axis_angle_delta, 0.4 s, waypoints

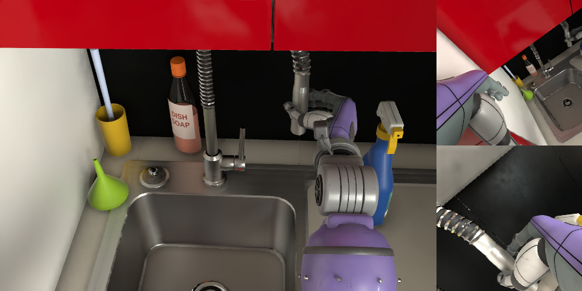R 691 -356 324, 72 66 -23, 68 -73 2, 16, tips 15 29 125, 21 58 126, 4 60 126, -13 60 123. L 290 20 590, 0 0 -100, -100 0 0, 96, tips 15 12 123, 21 -106 124, 4 -106 125, -13 -107 122. Camera 10 -316 884, 71 10 -69, 9 -99 -5

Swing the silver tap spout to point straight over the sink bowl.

right position: -4.0 4.0 -0.1; rotation: -0.01 0.00 -1.00 6.5; gripper: 0.0; thumb: 0.1 1.5 -0.4; index: 0.0 -0.7 -0.2; middle: 0.0 -0.4 -0.2; ring: 0.0 0.0 -0.1
left position: 0.0 0.0 0.0
